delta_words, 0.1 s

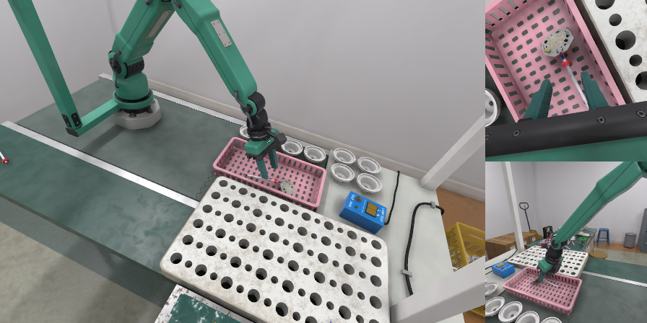R 151 557 534, 37 91 -21, -61 6 -79, 45. Camera 599, 8 70 71, 99 -12 0

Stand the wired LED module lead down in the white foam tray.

R right 10 down 23 near 5 tipaway 0
